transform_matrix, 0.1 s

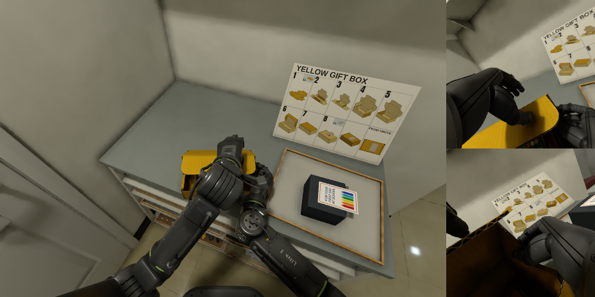R 494 -99 873, 92 32 -24, 36 -92 15, 0, tips 13 32 104, 18 46 105, 4 44 105, -11 40 102, -23 41 91. L 471 -49 967, 41 -25 -87, -91 -2 -42, 40, tips 13 -13 105, 18 -66 105, 3 -66 105, -10 -66 103, -24 -69 92. Base. Camera 128 -1 1420, 63 0 -78, 0 -100 0
right matrix: 0.174 0.356 0.918 0.494 0.220 -0.923 0.316 -0.099 0.960 0.147 -0.239 0.873; gripper: 0.000; thumb: 0.013 0.032 0.104; index: 0.018 0.046 0.105; middle: 0.004 0.044 0.105; ring: -0.011 0.040 0.102; little: -0.023 0.041 0.091
left matrix: -0.093 -0.906 0.412 0.471 -0.967 -0.017 -0.254 -0.049 0.237 -0.422 -0.875 0.967; gripper: 0.040; thumb: 0.013 -0.013 0.105; index: 0.018 -0.066 0.105; middle: 0.003 -0.066 0.105; ring: -0.010 -0.066 0.103; little: -0.024 -0.069 0.092
base: 0.000 0.000 0.000

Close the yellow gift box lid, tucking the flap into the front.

right matrix: 0.173 0.357 0.918 0.494 0.221 -0.922 0.317 -0.098 0.960 0.148 -0.239 0.873; thumb: 0.013 0.053 0.095; index: 0.017 0.033 0.100; middle: 0.004 0.039 0.102; ring: -0.010 0.037 0.100
left matrix: -0.109 -0.904 0.413 0.467 -0.965 -0.002 -0.260 -0.052 0.236 -0.428 -0.873 0.965; gripper: 0.053; thumb: 0.013 -0.004 0.104; index: 0.018 -0.071 0.105; middle: 0.003 -0.071 0.105; ring: -0.010 -0.072 0.103; little: -0.022 -0.071 0.092
